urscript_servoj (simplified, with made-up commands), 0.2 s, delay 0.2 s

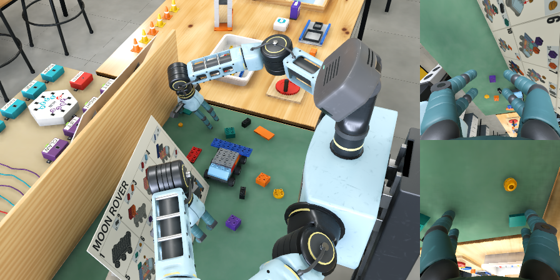R joints 93 36 -110 65 -95 88 -136, 566 -339 924, -9 -33 -94, 96 -26 0, 112, tips 18 -66 131, 19 66 131, -19 66 131, -19 -66 131. L joints 123 71 -104 131 -59 86 41, 332 184 1095, -8 -25 -97, 95 -32 1, 43, tips 19 30 131, 19 -29 131, -19 -30 131, -19 30 131. Torso joints 717. Base. Camera 39 718 1973, 29 -64 -71, -92 -39 -3
right: servoj([1.6200, 0.6260, -1.9166, 1.1261, -1.6521, 1.5428, -2.3679])
right: rq_move(0)
right: set_thumb([0.018, -0.066, 0.131])
right: set_index([0.019, 0.066, 0.131])
right: set_middle([-0.019, 0.066, 0.131])
right: set_ring([-0.019, -0.066, 0.131])
left: servoj([2.1511, 1.2308, -1.8068, 2.2814, -1.0323, 1.5057, 0.7242])
left: rq_move(157)
left: set_thumb([0.019, 0.030, 0.131])
left: set_index([0.019, -0.029, 0.131])
left: set_middle([-0.019, -0.030, 0.131])
left: set_ring([-0.019, 0.030, 0.131])
set_torso([0.717])
set_base([0.000, 0.000, 0.0000])

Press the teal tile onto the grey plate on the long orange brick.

right: servoj([1.6287, 0.6753, -1.9223, 1.1798, -1.6613, 1.5389, -2.3623])
left: rq_move(156)
left: set_middle([-0.019, -0.029, 0.131])
left: set_ring([-0.019, 0.031, 0.131])
